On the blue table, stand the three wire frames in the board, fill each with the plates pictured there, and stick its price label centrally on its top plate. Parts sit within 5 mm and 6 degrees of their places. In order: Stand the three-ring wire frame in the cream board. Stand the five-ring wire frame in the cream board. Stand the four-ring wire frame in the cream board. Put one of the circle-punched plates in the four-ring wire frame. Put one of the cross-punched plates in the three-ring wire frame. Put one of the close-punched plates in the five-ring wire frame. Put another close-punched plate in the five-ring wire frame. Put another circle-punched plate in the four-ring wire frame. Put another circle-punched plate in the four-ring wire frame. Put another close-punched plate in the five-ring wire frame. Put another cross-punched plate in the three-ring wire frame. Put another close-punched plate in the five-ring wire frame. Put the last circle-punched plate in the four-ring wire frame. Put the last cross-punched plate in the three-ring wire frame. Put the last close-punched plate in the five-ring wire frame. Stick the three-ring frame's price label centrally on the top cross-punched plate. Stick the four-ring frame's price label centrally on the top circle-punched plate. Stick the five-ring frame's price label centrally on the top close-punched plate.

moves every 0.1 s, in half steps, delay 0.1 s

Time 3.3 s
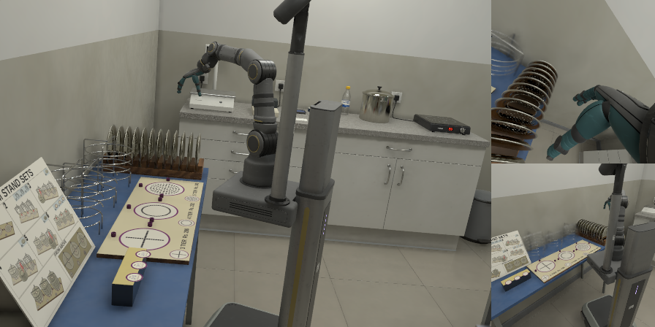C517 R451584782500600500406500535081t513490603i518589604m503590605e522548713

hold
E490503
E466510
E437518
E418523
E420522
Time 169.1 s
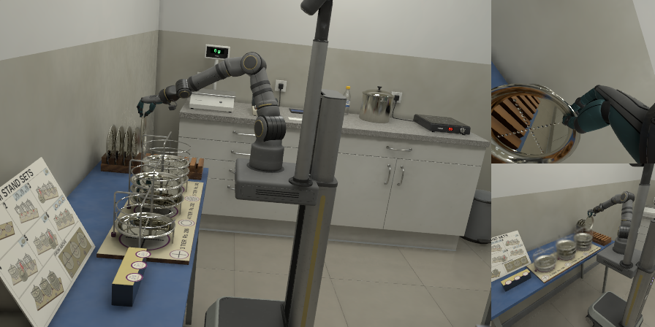C517 R404611770462589524407463493000t514534604i517543606m504544605e515545746

Ri501488495m500496498
hold
R498506504
R495516511
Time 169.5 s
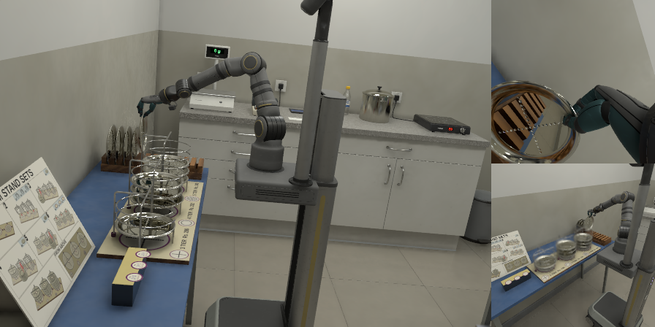C517 R404611770462589524407463493000t513534604i516543606m504544605e515545746

R492524517
R490526517
R492520515
hold
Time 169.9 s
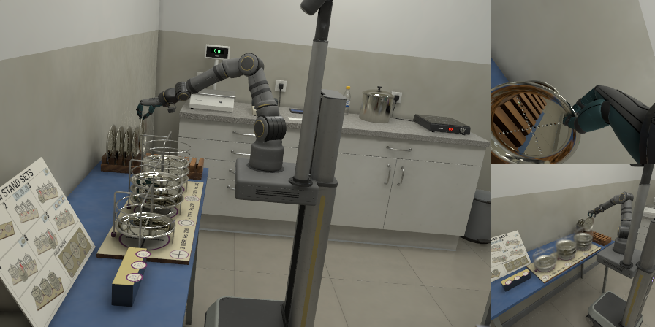C517 R403615772463589524407463493000t513534604i516543606m504544605e513547747

hold
hold
R500500500
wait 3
R500504500
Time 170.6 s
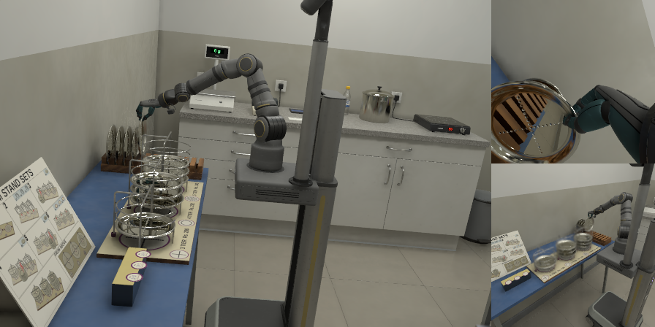C517 R402616773462589524407463493000t513534604i516543606m504544605e511547747

R500510500
R500514498t501515494
R500514500
R502512500
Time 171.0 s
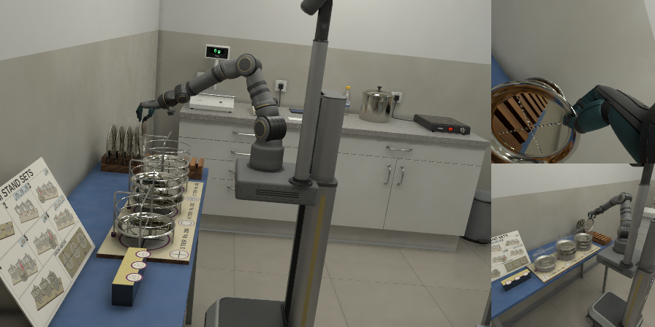C517 R402617773462589524407463493000t513534604i516543606m504544605e510547746

R506510501
R510508501
R512504501
R514502500
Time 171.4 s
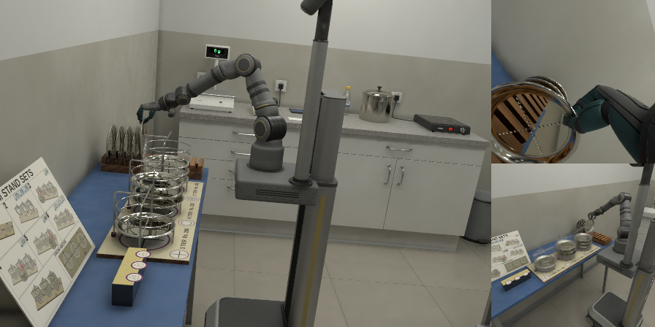C517 R403619773462589524407463493000t513534604i516543606m504544605e510547745

R514504500
R514504500
R510506499
R506510499
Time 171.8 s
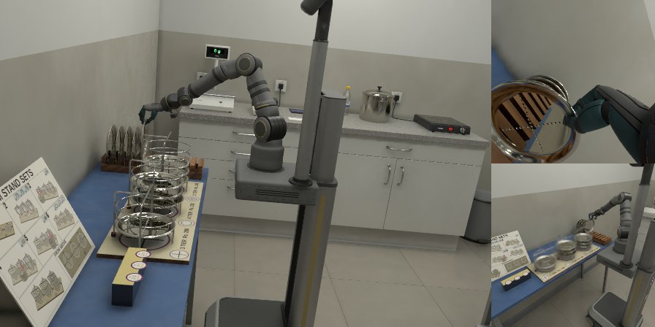C517 R406620773462589524407463493000t513534604i516543606m504544605e511546744

R504514500t500515494i501487494
R502516500
R500516500
R500516500500500498500
